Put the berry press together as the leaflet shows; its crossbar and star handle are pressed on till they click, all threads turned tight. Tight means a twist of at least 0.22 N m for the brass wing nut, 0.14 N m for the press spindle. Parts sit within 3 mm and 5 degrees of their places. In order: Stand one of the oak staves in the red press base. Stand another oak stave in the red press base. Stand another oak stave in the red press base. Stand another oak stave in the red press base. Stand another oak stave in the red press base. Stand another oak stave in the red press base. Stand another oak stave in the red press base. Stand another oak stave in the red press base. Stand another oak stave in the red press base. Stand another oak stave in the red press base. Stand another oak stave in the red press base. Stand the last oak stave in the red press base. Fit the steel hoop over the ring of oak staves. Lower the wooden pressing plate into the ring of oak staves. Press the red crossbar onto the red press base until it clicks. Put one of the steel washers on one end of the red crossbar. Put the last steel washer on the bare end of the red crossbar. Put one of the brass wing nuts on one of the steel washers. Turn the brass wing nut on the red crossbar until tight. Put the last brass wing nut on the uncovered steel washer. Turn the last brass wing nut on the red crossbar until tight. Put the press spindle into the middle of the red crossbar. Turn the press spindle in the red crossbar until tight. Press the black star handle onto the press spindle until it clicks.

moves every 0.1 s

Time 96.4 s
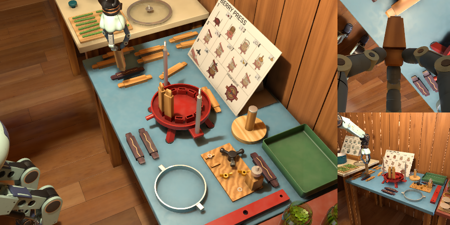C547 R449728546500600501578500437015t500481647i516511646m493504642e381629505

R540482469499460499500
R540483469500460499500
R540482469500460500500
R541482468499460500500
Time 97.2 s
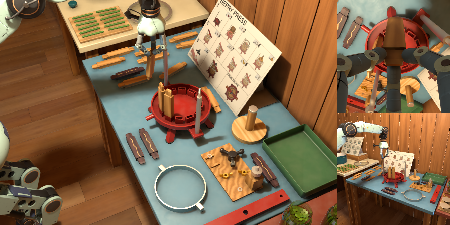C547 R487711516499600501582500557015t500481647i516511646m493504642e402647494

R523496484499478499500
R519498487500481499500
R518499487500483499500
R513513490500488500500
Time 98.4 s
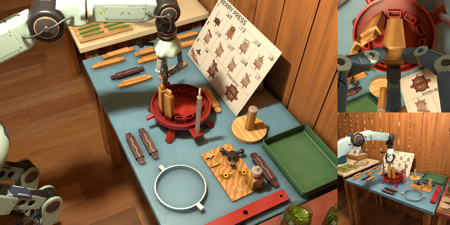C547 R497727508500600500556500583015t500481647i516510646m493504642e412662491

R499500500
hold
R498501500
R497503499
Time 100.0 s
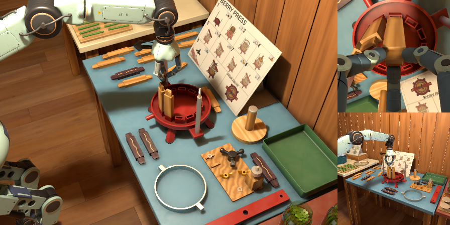C547 R496730508500600500556500583015t500481647i516510646m493504642e410659491

R495504501499501500500
R491502502498502500500
R493501502
hold
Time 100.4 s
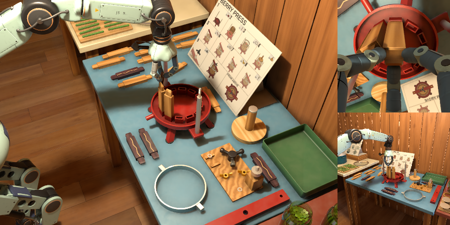C547 R493731508500600499558501582015t500481647i516510646m493504642e408656492

hold
hold
R497507501499501500500t500507497i494493497
R494513502499502500500t500502499i498497499
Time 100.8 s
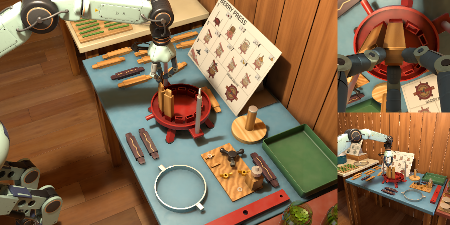C547 R493732509500600498558502581016t500481647i516510646m493504642e408655493

R495510502t500499500i501500500m499501500
Rt500497500i503501500m497502500
Rt500496500i504502500m496503501
hold
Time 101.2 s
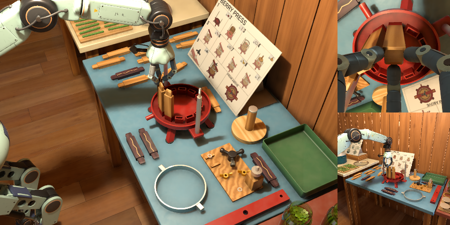C547 R491735509500600498559502581022t500477647i519512646m490506642e408655493

Ri502501500m496502501
Ri501500500m493503503
R500497500t500496500i504501500m489506503
R500483500m490506503
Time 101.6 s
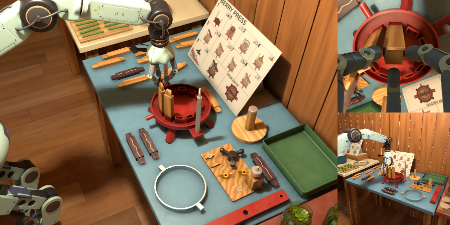C547 R491734509500600498559502581032t500474647i522513646m482510645e408654493

R500465500m492505502
R500452499
R500448499501500500500
R500451500
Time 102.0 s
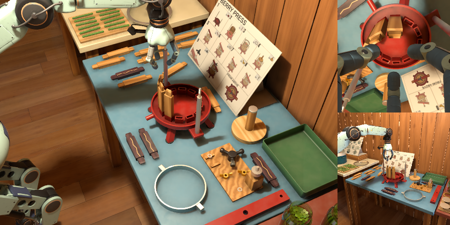C547 R492713509500600499559501581039t500472647i524514647m476514646e406651492

R499459500502500500500
R499477500
R500493499
hold
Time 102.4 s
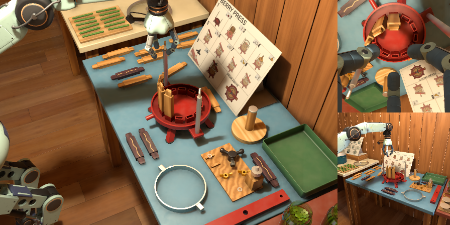C547 R491704509500600500559500581040t500472647i524514647m476514646e406651491

hold
hold
B503497498
B507493495
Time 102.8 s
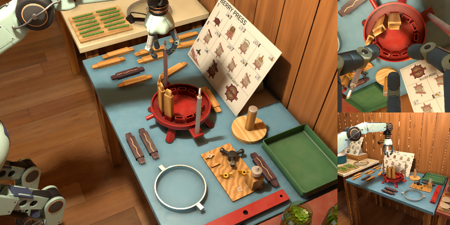C547 R492704508500600500560500580040t500472647i524514647m476514646e407652491

B512488491
B517483488
B522478485
B526474482
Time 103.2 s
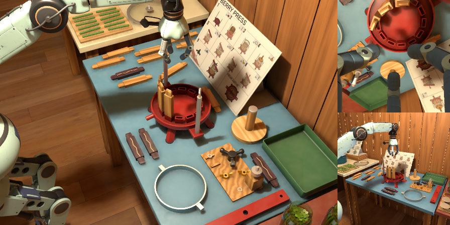C547 R505704501500600500563500578040t500472647i524514647m476514646e417652488

B530471479
B532468477
B534466475
B536463474
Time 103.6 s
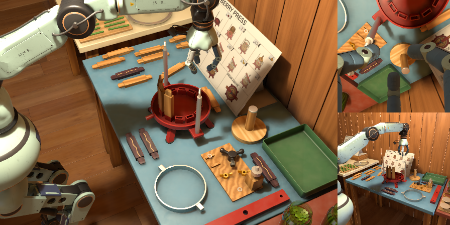C547 R527704488500600500568500573040t500472647i524514647m476514646e438652481

B536463474
B537463473
B536463473
B535464475
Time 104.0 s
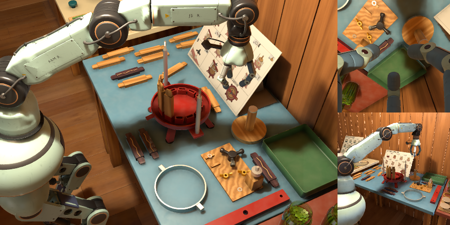C547 R547704473500600500573500568040t500472647i524514647m476514646e460652471

B534466476
B531469478
B528472479
B525476482
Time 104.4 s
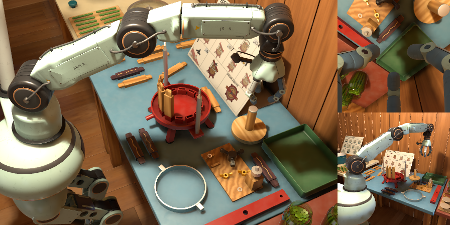C547 R568705455500600500578500562040t500472647i524514647m476514646e480652461

B520480485
B516484489
B511489492
B506494496
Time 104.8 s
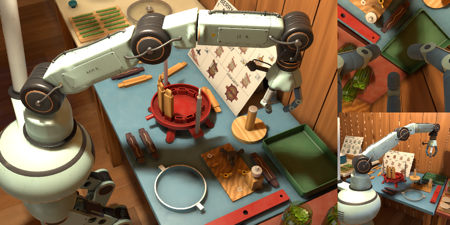C547 R576705447500600500580500560040t500472647i524514647m476514646e489652455

hold
hold
hold
hold
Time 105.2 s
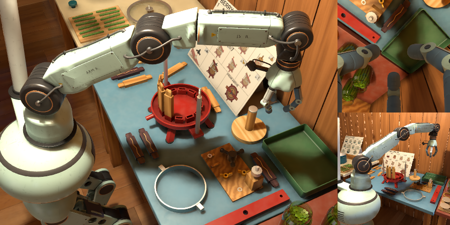C547 R576704447500600500580500560040t500472647i524514647m476514646e490652455

hold
R501493513500504500500
R501489529500509500500
R501499542500512500500
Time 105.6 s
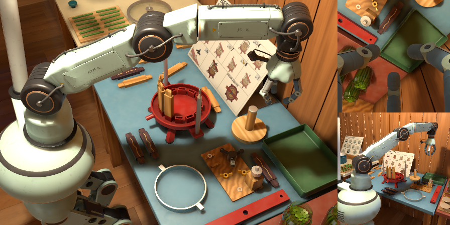C547 R577702455500600500585500552040t500472647i524514647m476514646e490652458

R500514549500515500500
R498521552500517500500
R496522553501517500500
R494522552501517500500
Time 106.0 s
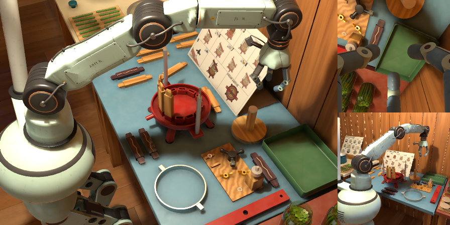C547 R575711478500600500596500529040t500472647i524514647m476514646e489650468

R492523552500518500500
R490523550500518500500
R487523549501518500500
R484523548501519499500
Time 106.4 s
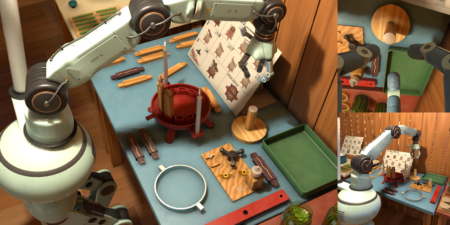C547 R570721500500600500600500502040t500472647i524514647m476514646e486649479

R482524547501519499500
R478525546501519500500
R476525544501520500500
R473524542500520500500
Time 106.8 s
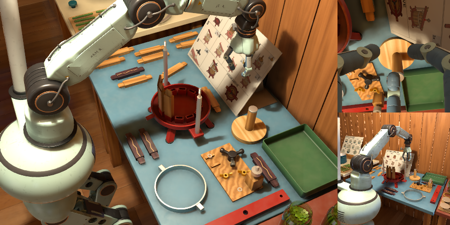C547 R560732520500600500596499472040t500472647i524514647m476514646e482647488

R470524541500520500500
R468525538501520500500
R465526536501520500500
R463524533501519500500
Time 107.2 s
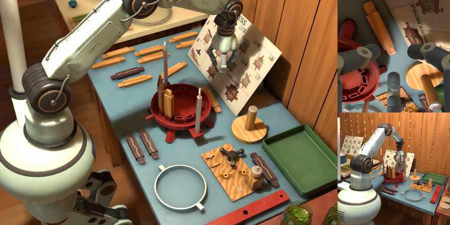C547 R545744537501600500583499444040t500472647i524514647m476514646e476645496

R461523531501519501500
R458524529500519501500
R457524527500519500500
R455524525501518500500
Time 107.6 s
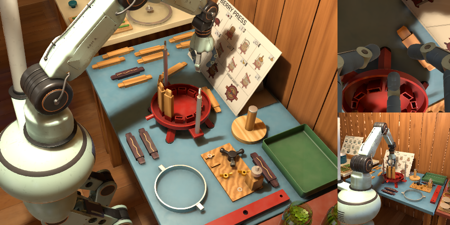C547 R526754550500600500564499423040t500472647i524514647m476514646e470643503

R454522522501518500500
R453522520500518500500
R452522518500517501500
R451521516501516501500
